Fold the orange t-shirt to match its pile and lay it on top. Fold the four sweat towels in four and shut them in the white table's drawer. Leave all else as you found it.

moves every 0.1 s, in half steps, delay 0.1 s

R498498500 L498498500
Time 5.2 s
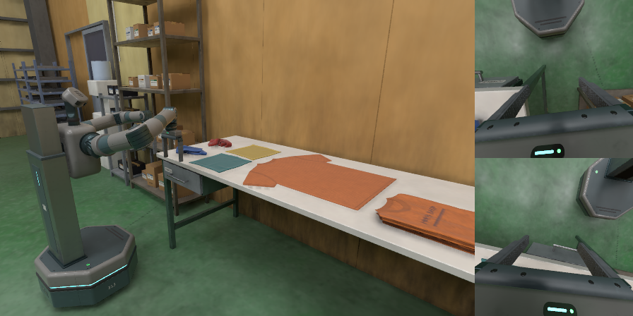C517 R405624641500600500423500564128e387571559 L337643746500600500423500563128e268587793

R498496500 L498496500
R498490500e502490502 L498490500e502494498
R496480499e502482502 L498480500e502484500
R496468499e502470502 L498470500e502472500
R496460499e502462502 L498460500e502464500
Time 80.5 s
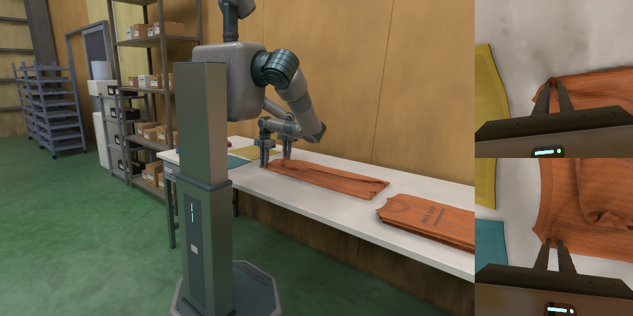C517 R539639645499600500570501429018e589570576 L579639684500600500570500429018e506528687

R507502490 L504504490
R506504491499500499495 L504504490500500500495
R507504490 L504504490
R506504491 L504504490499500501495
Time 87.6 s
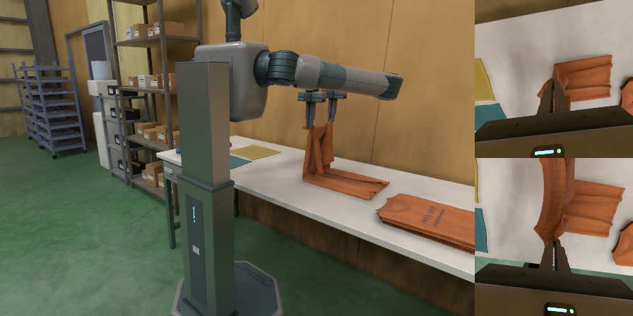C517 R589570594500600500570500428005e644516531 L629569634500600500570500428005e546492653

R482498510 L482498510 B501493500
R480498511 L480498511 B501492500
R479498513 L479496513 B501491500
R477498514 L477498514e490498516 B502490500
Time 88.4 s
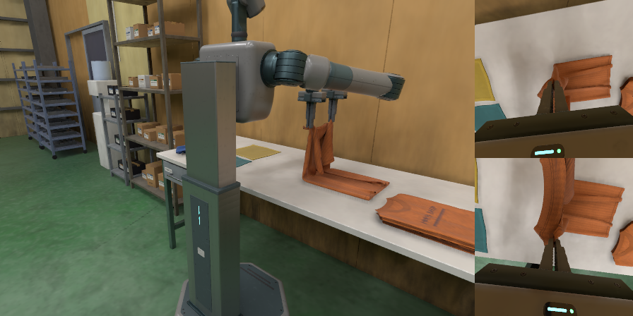C517 R589570594500600500570500428005e648516535 L629569633500600500570500428005e547490656

R472498517 L470496518 B502487500
R469498520 L469496520 B502486500
R469498520 L469498523 B502486500
R468498521 L469498520 B503486500
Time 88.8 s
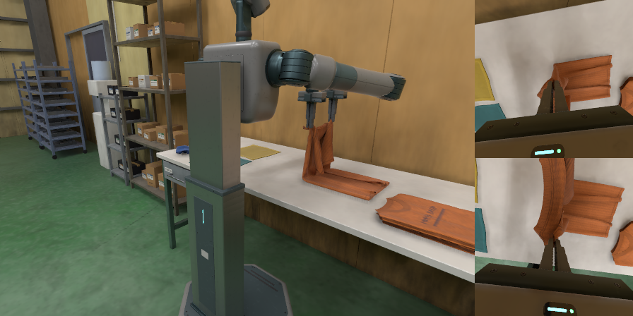C517 R589570594500600500570500429005e650517538 L629569633500600500570500428005e548489657

R466498523 L468498521 B503485500
R465498524e486494540 L466498523 B502484500
R466498523e485496538 L466498523 B502484500
R465496521 L463496520 B502484500
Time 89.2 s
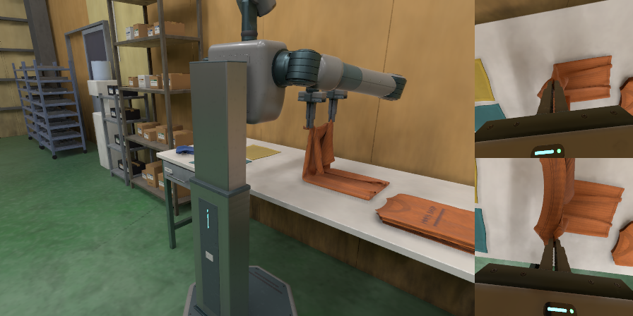C517 R589570594500600500570500429005e654516542 L629569633500600500570500428005e549489659

R463498523 L463496523 B503483500
R463500523 L462498524e476496524 B503483500
R465500524 L463498526e473494524 B503483500
R465498524 L463498526 B502483500
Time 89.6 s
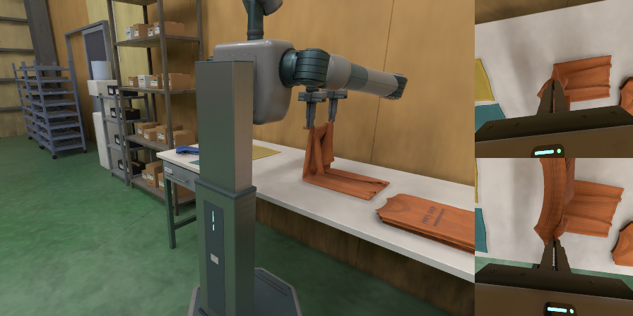C517 R589570594500600500570500429005e656517544 L629569633500600500570500428005e549488659

R460496526 L460498526 B503482500
R459496524 L460498523 B503482500
R462498524 L462498524 B503482500
R463500526 L463498526 B502483500
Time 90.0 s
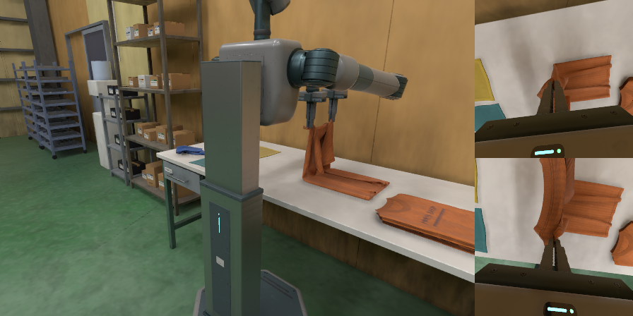C517 R589570594500600500570500429005e658517547 L629569633500600500570500428005e550487660

R462498524 L463498526 B503483500
R462498524 L462498524 B503482500
R462498524 L462498524e472498520 B503482500
R465498524 L465498524e469496520 B502482500
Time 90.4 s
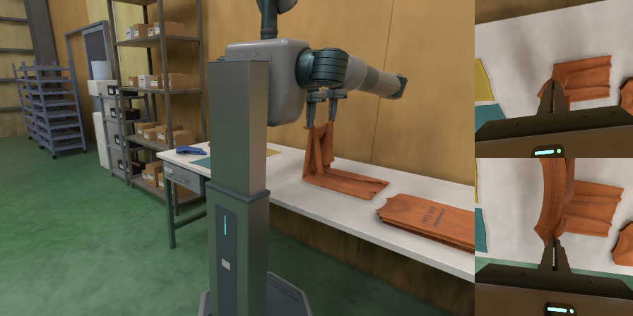C517 R589570594500600500570500429005e659517549 L629569633500600500570500428005e550487660

R463498523 L463496523e469498520 B503483500
R463498523 L463496523e469502520 B503483500
R463498523 L463498523e470502518 B503483500
R465498524 L465500524e472502517 B502483500
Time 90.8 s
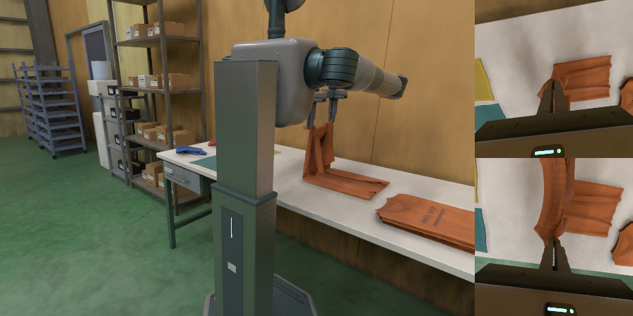C517 R589570594500600500570500429005e660517551 L629569633500600500570500428005e550486659

R466498520 L468498521e473502516 B502484500
R466498520 L468496521e470500516 B502485500
R466498520 L466496520 B503485500
R468498521 L466498520 B503485500
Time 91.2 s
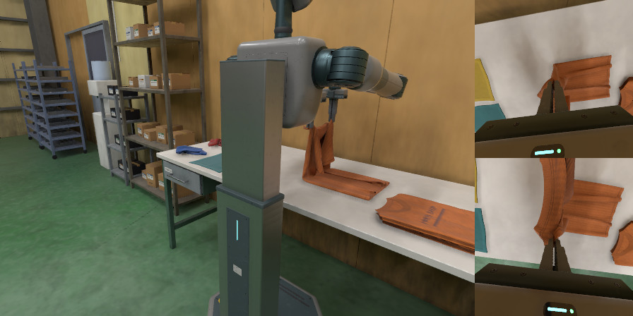C517 R589570593500600500570500429005e661517553 L629569633500600500570500428005e549485658

R472498520 L469500520 B502485500
R473498518 L470500518 B502486500
R473498516 L473498516 B502486500
R473498516 L473496516 B502487500
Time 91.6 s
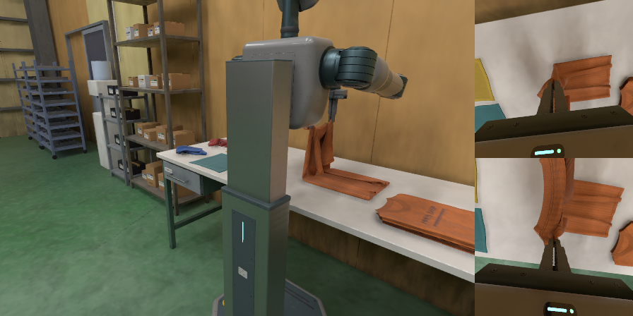C517 R589570594500600500570500429005e662517553 L629569633500600500570500428005e549486657

R473498516 L476498516 B502488500
R476498516 L475498514 B502489500
R476498516 L477498514 B502489500
R479498513 L479498513 B501489500
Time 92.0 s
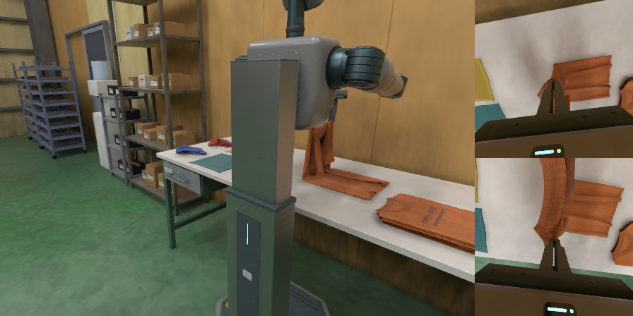C517 R589570594500600500570500429005e662517553 L629569633500600500570500428005e549486656

R479498510 L480496511 B501490500
R482498507 L482496510 B501491500
R483498509 L483496509 B502492500
R486498509 L484498510 B502493500
